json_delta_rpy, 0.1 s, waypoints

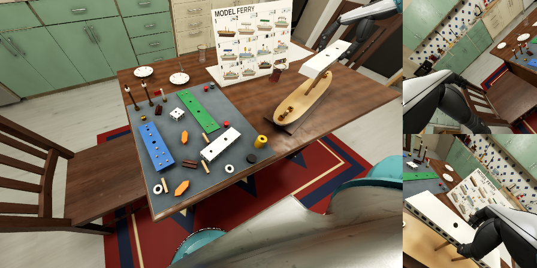R 454 -617 220, 0 1 -100, 98 21 0, 44, tips 14 17 124, 22 75 125, 5 76 125. L 417 380 400, 0 0 -100, -100 0 0, 96, tips 15 12 123, 21 -106 124, 4 -106 125. Base. Head -26 54. Camera 204 -32 437, 52 -25 -81, -43 -90 0

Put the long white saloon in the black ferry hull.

{"right": {"position": {"x": -6.8, "y": -22.8, "z": -10.0}, "rotation": {"roll": -0.5, "pitch": 0.1, "yaw": 4.1}, "grip": 0.30, "thumb": {"thumb_x": 3.9, "thumb_y": 35.5, "thumb_z": -10.1}, "index": {"index_x": -1.4, "index_y": -22.9, "index_z": -6.1}, "middle": {"middle_x": -0.7, "middle_y": -13.2, "middle_z": -3.2}}, "left": {"position": {"x": 0.6, "y": -0.8, "z": 0.0}}, "base": {"forward": 0.0, "left": -0.1, "turn_left": 0.0}, "head": {"pan": 0.1, "tilt": 0.0}}
